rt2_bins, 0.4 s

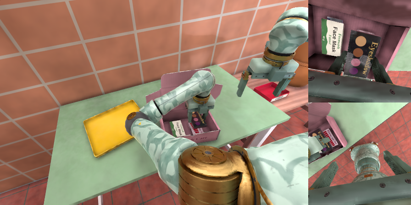R 412 3 1066, 0 0 -100, 0 -100 0, 110. L 452 183 879, -2 -1 -100, 21 -98 0, 58. Base. Camera -11 309 1420, 72 10 -68, 8 -99 -7

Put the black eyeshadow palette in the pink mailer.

0 128 128 128 128 128 128 0 128 126 85 128 128 128 129 128 128 128
